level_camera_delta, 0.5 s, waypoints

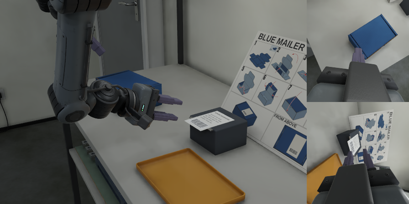R 35 379 873, 81 35 46, 31 -94 17, 32. L -214 343 1365, 63 76 -11, -18 0 -98, 0. Base. Camera 511, -2 38 93, 100 4 0

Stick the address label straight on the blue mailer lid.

R535554509511501481500 L500500500500500500500 B500500500
